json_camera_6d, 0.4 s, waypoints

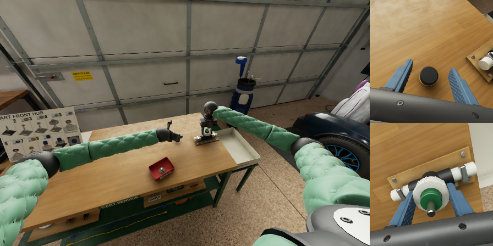R 162 70 911, 0 78 62, 99 -9 12, 54. L -58 90 910, 36 10 93, 88 30 -37, 64. Head -14 38. Camera 698, 0 -78 -62
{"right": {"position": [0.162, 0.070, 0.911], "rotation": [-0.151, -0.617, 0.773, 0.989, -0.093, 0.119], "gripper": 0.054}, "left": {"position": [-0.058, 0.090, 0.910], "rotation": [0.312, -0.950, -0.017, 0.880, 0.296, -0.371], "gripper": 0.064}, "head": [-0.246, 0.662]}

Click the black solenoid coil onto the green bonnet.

{"right": {"position": [0.163, 0.069, 0.912], "rotation": [0.697, -0.446, 0.561, 0.717, 0.434, -0.545], "gripper": 0.044}, "left": {"position": [-0.058, 0.090, 0.910], "rotation": [0.312, -0.950, -0.017, 0.880, 0.296, -0.371], "gripper": 0.064}, "head": [-0.247, 0.662]}
